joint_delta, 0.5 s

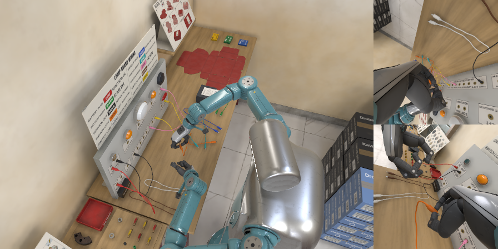R joints 97 61 -100 113 83 -46 8, 476 -212 198, -1 -1 -100, 70 72 -2, 1, tips 18 35 106, 19 57 107, 6 45 63. L joints 66 20 -81 119 21 -56 -75, 459 -96 237, 91 -41 -8, 35 63 70, 12, tips 18 -28 106, 18 -66 107, 7 -44 74. Torso joints 355. Base. Camera 191 532 1329, 20 -61 -77, -95 -32 0

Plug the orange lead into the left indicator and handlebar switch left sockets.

R495410509407638509300499t501506497i501495497m500500500 L499439478460462536476501t500500500i500500500m500500500 T499 B500500500
